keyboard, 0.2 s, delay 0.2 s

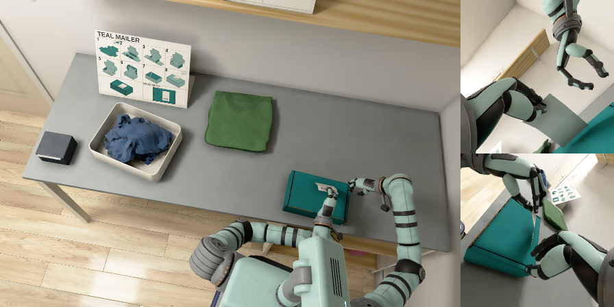R 562 1355 494, 0 100 0, -83 0 56, 18, tips 12 24 105, 18 54 105, 3 55 105. L 449 1327 481, 20 50 84, -12 87 -48, 0, tips 14 -35 103, 18 -42 105, 2 -43 104. Base. Camera 1496, 5 90 43, 100 -5 0

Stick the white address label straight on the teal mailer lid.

R> a11 f4 w4 L> a2 f14 s10
